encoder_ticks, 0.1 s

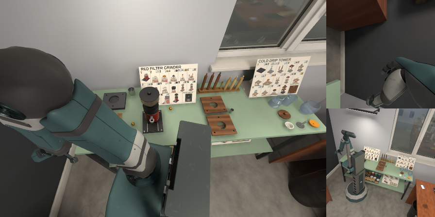R joints -3 12 145 -28 -55, 504 7 241, 43 -47 -77, 72 69 -2, 49, tips 15 3 124, 15 90 125, 6 44 74. Torso joints 719. Base. Head -77 54. Camera -44 102 861, 13 -57 -81, -98 -22 0
2011,2189,3694,1729,1427,49,15,3,124,15,90,125,6,44,74,719,0,0,2048,1169,2666

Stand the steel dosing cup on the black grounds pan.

2099,2197,3695,1713,1422,49,15,3,124,15,91,125,7,44,74,719,0,0,2048,1169,2666
